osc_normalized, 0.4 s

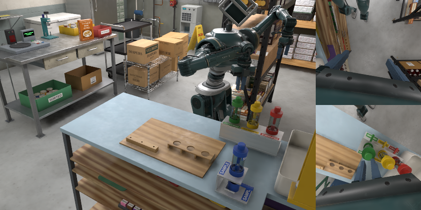R 348 -333 303, 1 -1 -100, 59 81 0, 16. L 304 246 351, 0 0 -100, -1 100 0, 110. Base. Camera 963 -1516 861, -64 61 -47, 69 73 1

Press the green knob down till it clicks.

[-0.105, 0.100, 0.166, 0.002, -0.004, 0.000, -0.26, 0.000, 0.000, 0.000, 0.000, 0.000, 0.000, -1.00, 0.000, 0.000, 0.000]
